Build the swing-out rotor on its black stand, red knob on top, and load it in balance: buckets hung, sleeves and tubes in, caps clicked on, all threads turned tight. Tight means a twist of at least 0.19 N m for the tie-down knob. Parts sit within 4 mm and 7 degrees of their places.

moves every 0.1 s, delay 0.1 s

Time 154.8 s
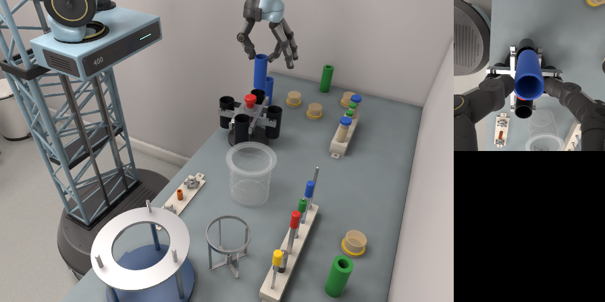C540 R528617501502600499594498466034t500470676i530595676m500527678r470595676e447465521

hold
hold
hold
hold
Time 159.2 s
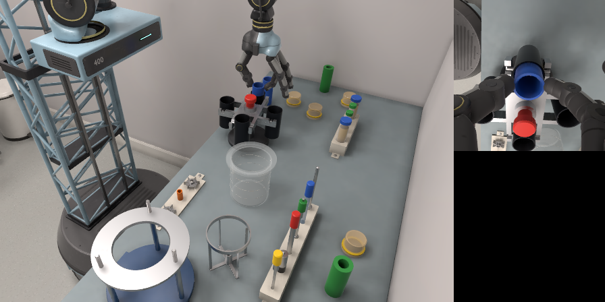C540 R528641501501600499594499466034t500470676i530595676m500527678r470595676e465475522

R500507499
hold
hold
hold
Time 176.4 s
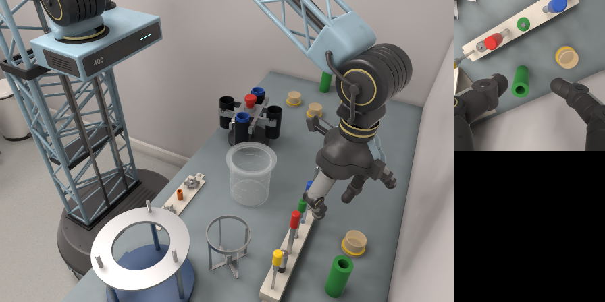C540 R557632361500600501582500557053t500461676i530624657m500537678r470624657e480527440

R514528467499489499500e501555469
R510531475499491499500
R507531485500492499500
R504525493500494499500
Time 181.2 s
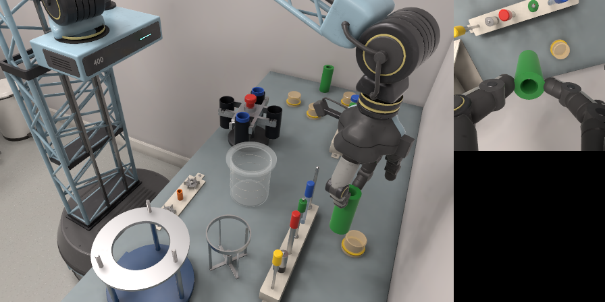C540 R558614364501600500573499569033t500470676i530597676m500527678r470595676e476520439

R491476551500501500500
R491482554
R490488555
R489493556501501501500
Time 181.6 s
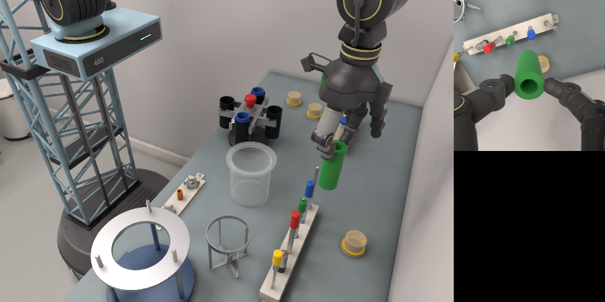C540 R555605385501600500573499568033t500470676i530597676m500527678r470595676e471500454

R490497556
R490498557501501501500
R490499556
R490499556500501500500
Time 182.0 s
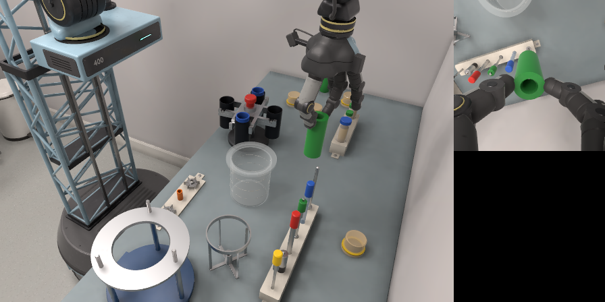C540 R551604408501600500574499567033t500470676i530597676m500527678r470595676e465486467

R490499556
R490499556
R490500556501501501500
R490501556
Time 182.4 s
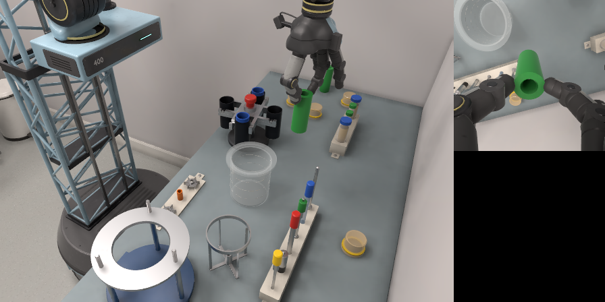C540 R546604434501600500575499566033t500470676i530597676m500527678r470595676e458475482

R490503556
R490504556
R490506556501501500500
R490510554e494492524
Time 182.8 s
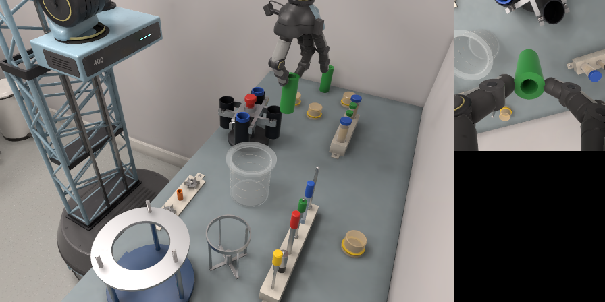C540 R543606455501600500576499565033t500470676i530597676m500527678r470595676e454471490

R491516552500501500500
R493521543
R495523528
R497518513
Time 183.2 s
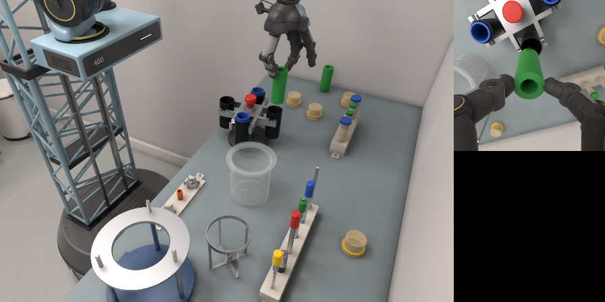C540 R539614475501600500577499564033t500470676i530597676m500527678r470595676e454469499

R499510504
R500502501
hold
hold
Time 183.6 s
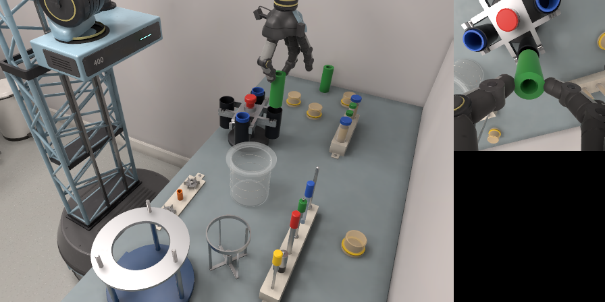C540 R539617476501600500577499564033t500470676i530597676m500527678r470595676e455470499

hold
hold
hold
hold
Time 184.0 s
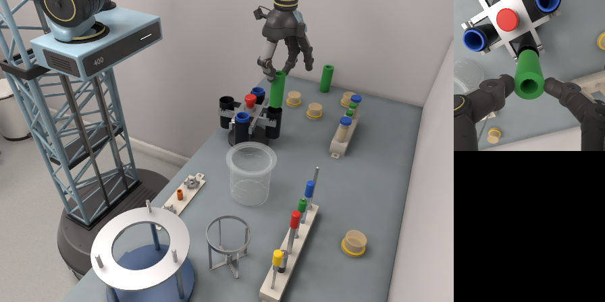C540 R539617476501600500576499564033t500470676i530597676m500527678r470595676e455470499

hold
hold
hold
hold
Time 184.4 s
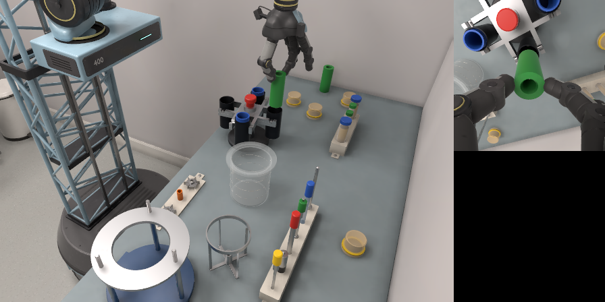C540 R539617476501600500576499564033t500470676i530597676m500527678r470595676e455470499

hold
hold
hold
hold
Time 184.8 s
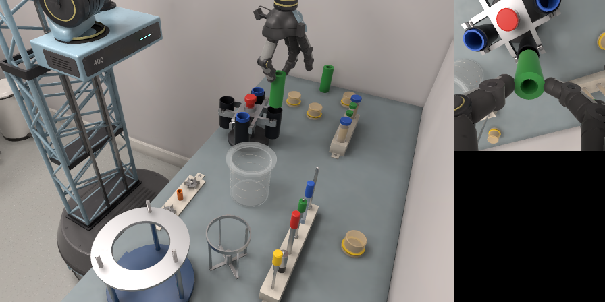C540 R539617476501600500576499564033t500470676i530597676m500527678r470595676e455470499

hold
hold
hold
hold
